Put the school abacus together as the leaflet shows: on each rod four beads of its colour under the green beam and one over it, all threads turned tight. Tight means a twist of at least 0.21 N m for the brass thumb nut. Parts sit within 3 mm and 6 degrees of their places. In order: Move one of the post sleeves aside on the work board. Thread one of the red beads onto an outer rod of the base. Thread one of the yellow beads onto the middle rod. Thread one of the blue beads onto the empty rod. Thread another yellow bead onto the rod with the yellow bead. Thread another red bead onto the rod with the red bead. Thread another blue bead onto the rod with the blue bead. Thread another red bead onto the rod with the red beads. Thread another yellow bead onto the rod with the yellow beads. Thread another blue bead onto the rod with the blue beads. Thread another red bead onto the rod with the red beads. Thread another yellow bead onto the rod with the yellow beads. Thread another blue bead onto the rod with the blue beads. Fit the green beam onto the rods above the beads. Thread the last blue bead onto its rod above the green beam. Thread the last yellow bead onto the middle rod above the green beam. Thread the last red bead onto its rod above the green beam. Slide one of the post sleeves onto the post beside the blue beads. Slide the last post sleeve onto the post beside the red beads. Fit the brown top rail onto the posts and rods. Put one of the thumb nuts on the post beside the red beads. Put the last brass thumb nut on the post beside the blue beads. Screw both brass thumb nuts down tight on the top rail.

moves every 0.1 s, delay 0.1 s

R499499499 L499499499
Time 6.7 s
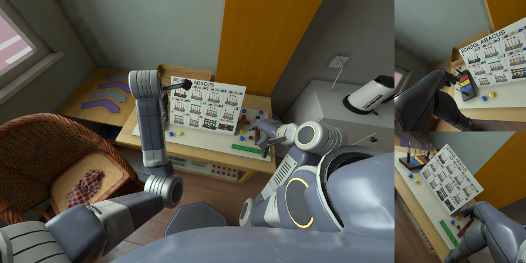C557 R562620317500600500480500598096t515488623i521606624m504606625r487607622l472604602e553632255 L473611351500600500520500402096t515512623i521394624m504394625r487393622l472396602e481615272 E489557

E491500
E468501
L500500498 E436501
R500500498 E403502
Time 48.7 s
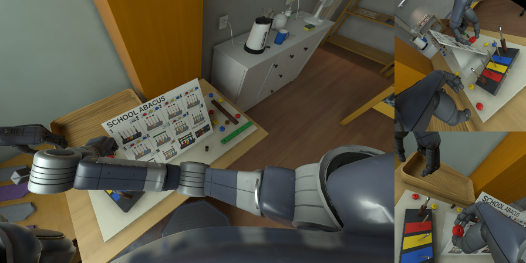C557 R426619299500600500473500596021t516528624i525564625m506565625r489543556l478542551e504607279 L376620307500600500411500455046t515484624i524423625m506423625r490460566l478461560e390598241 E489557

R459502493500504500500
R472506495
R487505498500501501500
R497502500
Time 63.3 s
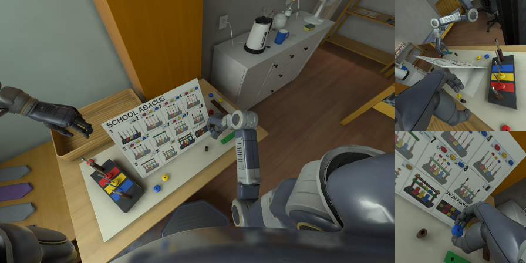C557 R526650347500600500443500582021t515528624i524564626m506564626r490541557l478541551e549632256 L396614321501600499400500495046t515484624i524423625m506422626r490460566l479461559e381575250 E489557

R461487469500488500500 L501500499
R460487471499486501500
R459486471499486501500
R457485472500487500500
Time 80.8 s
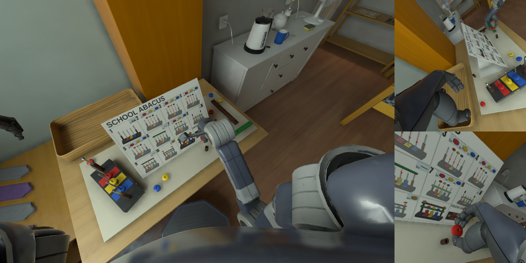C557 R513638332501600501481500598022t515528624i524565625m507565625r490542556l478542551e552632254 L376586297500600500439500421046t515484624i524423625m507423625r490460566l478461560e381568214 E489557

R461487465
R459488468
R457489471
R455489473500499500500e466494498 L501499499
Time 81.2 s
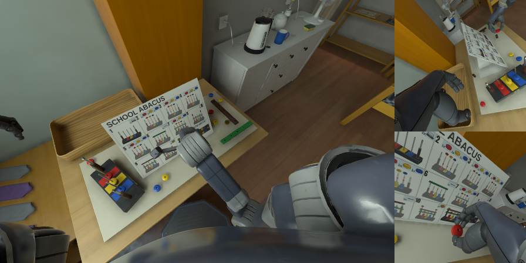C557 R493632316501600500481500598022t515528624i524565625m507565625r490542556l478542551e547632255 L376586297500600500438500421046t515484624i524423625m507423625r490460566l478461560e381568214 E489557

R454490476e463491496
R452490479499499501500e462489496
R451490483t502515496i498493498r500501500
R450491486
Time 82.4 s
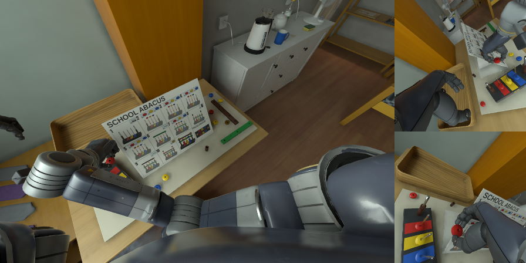C557 R425621298501600500478500598022t515528624i524565625m507565625r490543556l478542551e500608254 L376586297500600500438500421046t515484624i524423625m507423625r490460566l478461560e381568214 E489557

R459498493500499501500
R471503496
R486504497
hold
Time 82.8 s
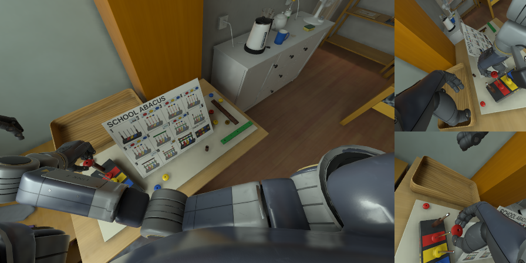C557 R409620296501600500478500597022t515528624i524565625m507565625r490543556l478542551e490593255 L376586297500600500438500421046t515484624i524423625m507423625r490460566l478461560e381567214 E489557

hold
hold
hold
hold
hold
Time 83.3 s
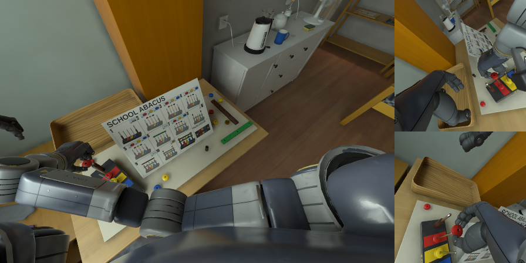C557 R409621296500600500478500597022t515528624i524565625m507565625r490543556l478542551e489593255 L376586297500600500438500421046t515484624i524423625m507423625r490460566l478461560e381567214 E489557

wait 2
R502507500
R501514500t500516495
R501514499
R502510499
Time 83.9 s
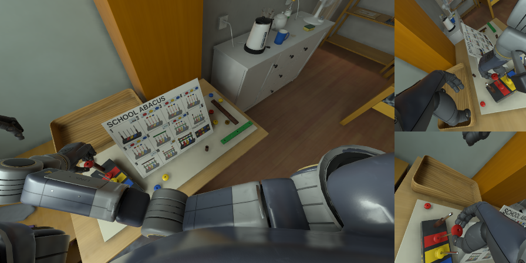C557 R409623296500600500478500597022t515528624i524565625m507565625r490543556l478542551e490594255 L376586297500600500438500421046t515484624i524423625m507423625r490460566l478461560e381568214 E489557

R502505499501500501500
hold
R501501499500500500500
R501500500
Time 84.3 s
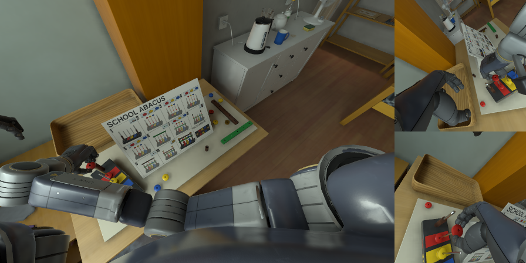C557 R409627296500600501478499597022t514528624i524565625m507565625r490543556l478542551e491595255 L376586297500600500438500421046t515484624i524423625m507423625r490460566l478461560e381568214 E489557

R501501500
R502512500
R502525500
R502535500
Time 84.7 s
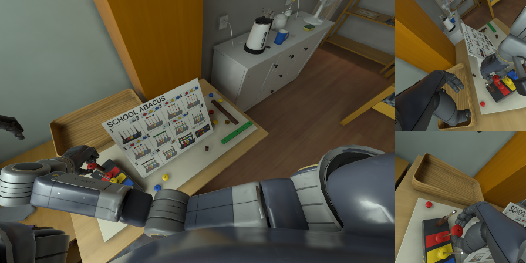C557 R409629296500600500478500597022t514528624i524565625m507565625r490543556l478542551e491596256 L376586297500600500438500421046t515484624i524423625m507423625r490460566l478461560e381568214 E489557

R501537500t502515496
R501534500
R502527500
R502516499
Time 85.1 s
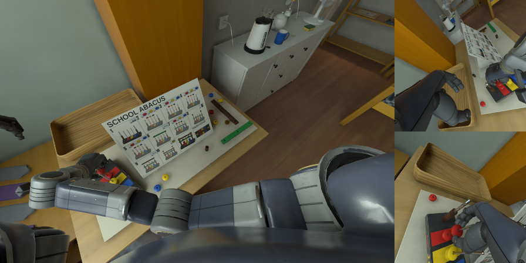C557 R409643296500600500478500597022t514528624i524565625m507565625r490543556l478542551e493599257 L376586297500600500438500421046t515484624i524423625m507423625r490460566l478461560e381567214 E489557

hold
hold
hold
Rt501508498i500496499m500497499
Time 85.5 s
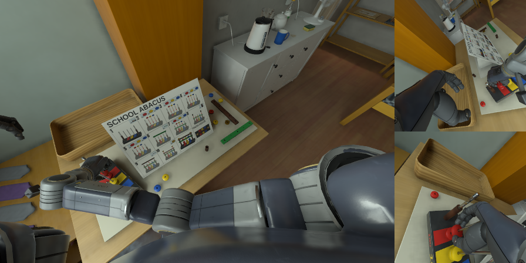C557 R409649296500600500478500597022t514528624i524565625m507565625r490543556l478542551e494600257 L376586297500600500438500421046t515484624i524423625m507423625r490460566l478461560e381567214 E489557

R501498500t500499500i500499500m500499500
Rt500498500i500502500m500501500
R501496499t500498500i500503500m500503500
R502484499t500497500i500504500m500504500
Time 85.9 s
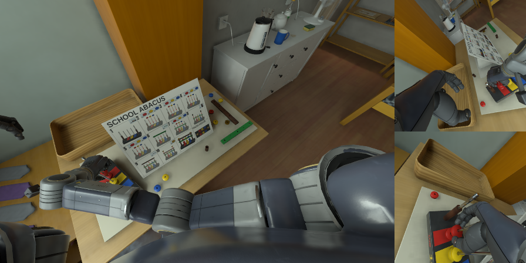C557 R409649296500600500478500597025t514525624i524566625m507566625r490543556l478542551e494600257 L376586297500600500438500421046t515484624i524423625m507423625r490460566l478461560e381567214 E489557

R501469499t500493500i500508500m500509500r500499502l500499501
R501458499t500492500i500509500m500509500r500497503l501497503
R503452499t501494500r500498506l500499504
R507452499500499500500r500499504l500499503e494490494
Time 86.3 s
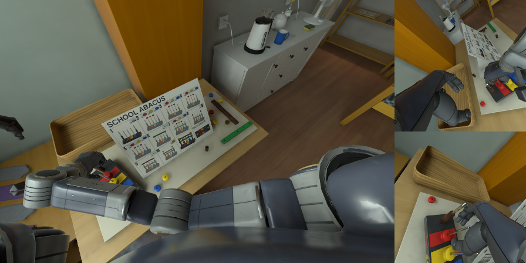C557 R409637296500600500478500597039t514519624i524574625m507574625r490541558l478540552e493598256 L376586297500600500438500421046t515484624i524423625m507423625r490460566l478461560e381567214 E489557

R514459499500497500500r500500503l500500506
R528479498500493500500r500500502
R542499497500489499500r500500502
R549510497500487499500r500500502
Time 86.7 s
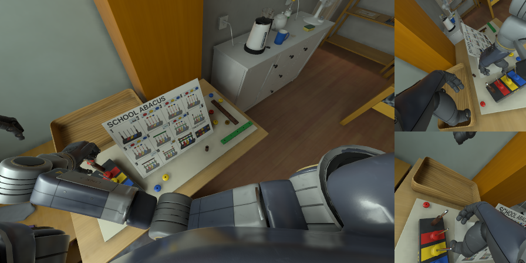C557 R415621296499600500472500596045t515516624i524577625m507577625r490540563l478539558e494600254 L376586297500600500438500421046t515484624i524423625m507423625r490460566l478461560e381568214 E489557

R550513497500486500500r500500502
R549516495500485500500r500500502
R548518494500485500500
R546522493500485500500
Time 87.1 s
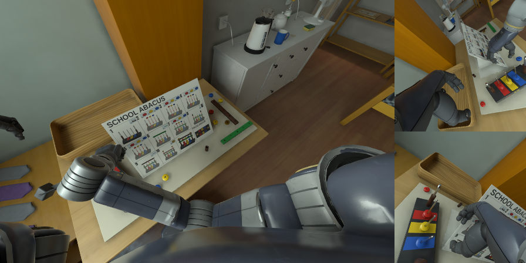C557 R436627294499600500453500588045t515516624i524577625m507577625r490540565l478540559e512618253 L376586297500600500438500421046t515484624i524423625m507423625r490460566l478461560e381568214 E489557

R543526492500486499500
R536532490500487499500l501499500
R529537487500488500500
R522541485500489500500
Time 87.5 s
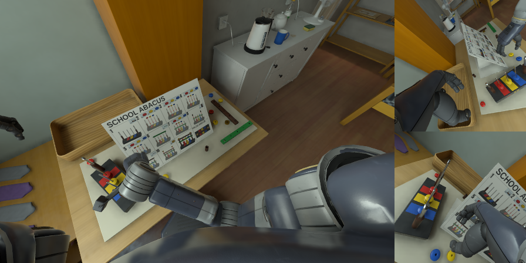C557 R454638291500600500435500576045t515516624i524577625m507577625r490540566l478539559e535629254 L376586297500600500438500421046t515484624i524423625m507423625r490460566l478461560e381568214 E489557

R517543484500489500500
R512538488500492500500
R508529493500496500500
R504516496
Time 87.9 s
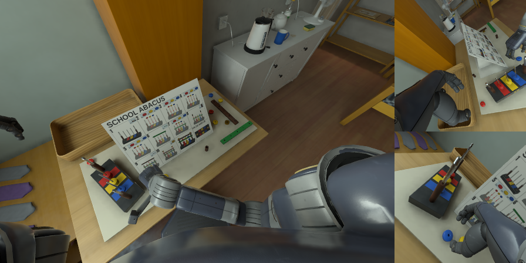C557 R461656285500600501424499565045t515516624i524577625m507577625r490540566l479539559e554632255 L376586297500600500438500421046t515484624i524423625m507423625r490460566l478461560e381568214 E489557

hold
R500500500
hold
R501500500t500503500i500497500m500496500
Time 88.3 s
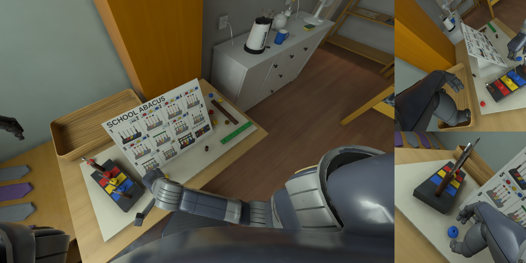C557 R462660284500600501423500564045t515516624i524577625m507577625r490540566l479539559e557632255 L376586297500600500438500421046t515484624i524423625m507423625r490460566l478461560e381568214 E489557

R501506499t500512500i500488500m500488500
R501513499499500500500m500488500
R501513500t500511500i500489500m500494500
R501509500t500503500m500495500
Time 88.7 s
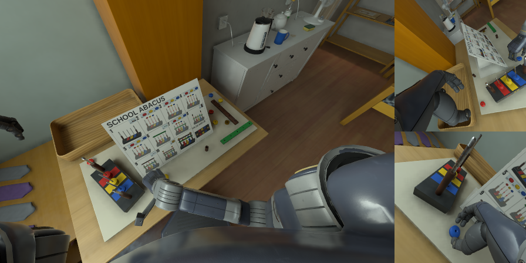C557 R462663284500600500423500564027t515525624i524568625m507567626r490540566l479539559e558632255 L376586297500600500438500421046t515484624i524423625m507423625r490460566l478461560e381568214 E489557

R501505499t500499500i499500500m500498500
Rt501506498i499499499m499496498r500500499l500501499
Rt501509498i499498499r500500497l500500498
Rt501511498i499495499m500495499l500500497
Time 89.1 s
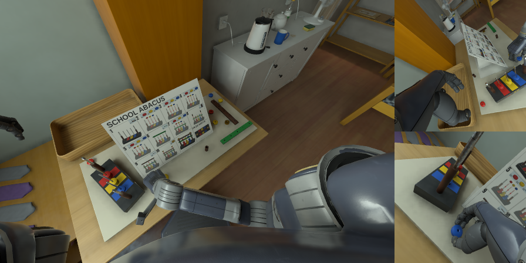C557 R462666284500600500423500564024t515526624i524565626m507565626r490540566l479539559e558632255 L376586297500600500438500421046t515484624i524423625m507423625r490460566l478461560e381568214 E489557

R502501499t501512498m500495499r500500497l500500497
Rt501513497i499494499m500494499r500500497
Rm500493498l501501498
R501500499t501514496i499493498r500500497l501501498
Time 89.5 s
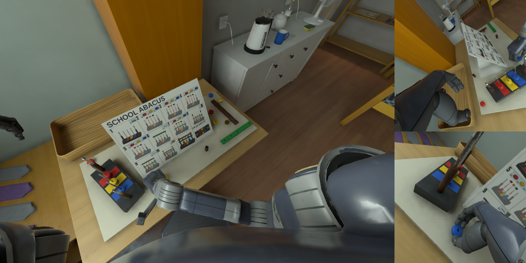C557 R462666284500600500423500564022t515527624i524564626m506565625r491540562l479539556e558632255 L376586297500600500438500421046t515484624i524423625m507423625r490460566l478461560e381568214 E489557

R501490499t501515496m500492497l500501498
R501477500
R498468501500498500500t501516496i499492498r499501498l500500498
R494466501500496500500
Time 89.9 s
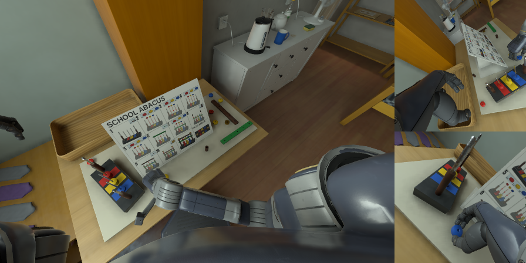C557 R462661284500600500423500564022t515527624i524564625m506564626r491540559l479540553e557632255 L376586297500600500438500421046t515484624i524423625m507423625r490460566l478461560e381568214 E489557

R488463503500491500500
R482460504500486500500r500501499l500501499e461496496
R477458503500483500500
R472458501500483500500
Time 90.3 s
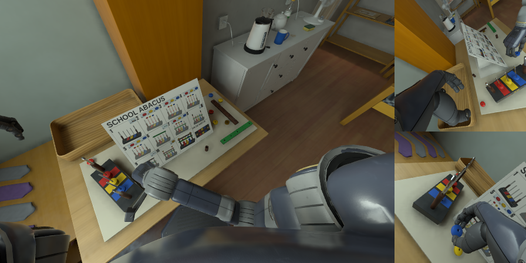C557 R458647286500600500417500556021t515528624i524564626m506564626r490541557l479540552e544631254 L376586297500600500438500421046t515484624i524423625m507423625r490460566l478461560e381568214 E489557

R468460500501484500500r500501499l500501499
R465463496501484500500
R462469492500484501500
R460474490500486501500
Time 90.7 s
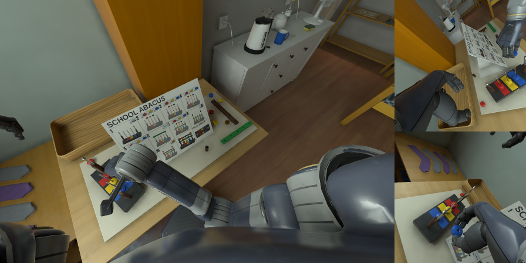C557 R442628286501600500405501530021t515528624i524564626m506564626r490542556l478542551e522625256 L376586297500600500438500421046t515484624i524423625m507423625r490460566l478461560e381568214 E489557

R468485491500489500500
R479495493500493500500
R491500496500497501500
hold
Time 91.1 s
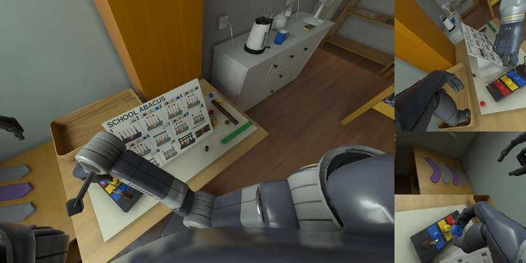C557 R429621283501600500401501514021t515528624i524564626m506564626r490542556l478542551e510617258 L376586297500600500438500421046t515484624i524423625m507423625r490460566l478461560e381568214 E489557

L502499499
hold
R501500499
R500506499
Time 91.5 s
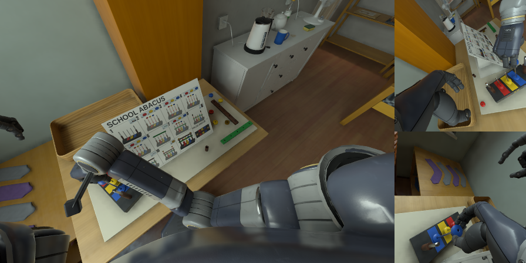C557 R427621282500600500401500513021t515528624i524564626m506564626r490542556l478542551e510617258 L376586297500600500438500421046t515484624i524423625m507423625r490460566l478461560e381568214 E489557

R501514499
R501514499
R501510499
R501506499
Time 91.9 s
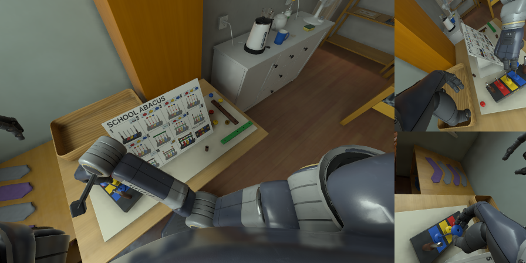C557 R427626282500600500401500513021t515528624i524564626m506564626r490542556l478542551e512618258 L376586297500600500438500421046t515484624i524423625m507423625r490460566l478461560e381568214 E489557

hold
R501499499500499500500
hold
hold
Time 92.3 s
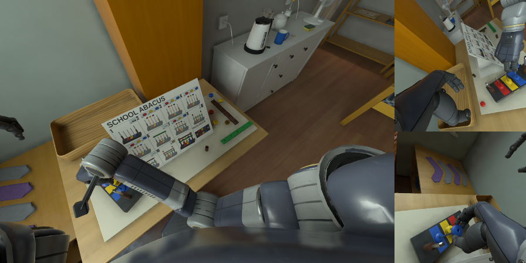C557 R427627282500600500401500512021t515528624i524564626m506564626r490542556l478542551e513619258 L376586297500600500438500421046t515484624i524423625m507423625r490460566l478461560e381568214 E489557

R502513499
R502527499e511508495
R501535499
R501536499
